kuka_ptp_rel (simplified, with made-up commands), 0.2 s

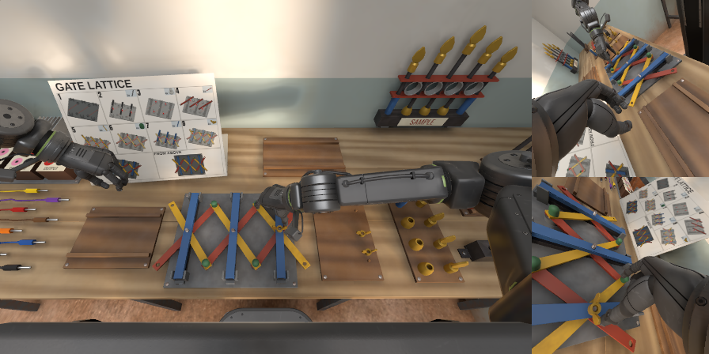R joints 71 39 -103 124 38 -49 44, 383 -13 58, 0 -1 -100, 54 84 0, 51, tips 13 -4 105, 12 83 105, 6 36 62, -8 34 55, -19 34 48. L joints 98 81 -112 98 127 -69 -85, 413 362 150, 0 0 -100, 0 100 0, 20, tips 13 -23 104, 20 -56 105, 6 -56 105, -8 -34 56, -18 -33 50. Torso joints 737. Base. Head 0 55. Camera 125 1 596, 57 0 -82, 0 -100 0

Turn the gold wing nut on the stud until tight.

R: PTP_REL {A1 -0.12, A2 0.91, A3 -0.89, A4 1.08, A5 -0.45, A6 1.20, A7 -0.86}
R: GRIP(50.6)
R: SET_little({little_x 0.8, little_y -1.0, little_z 2.2})
L: PTP_REL {A1 -0.08, A2 0.00, A3 -0.05, A4 0.03, A5 -0.02, A6 0.13, A7 -0.06}
SET_torso({t1 0.9})
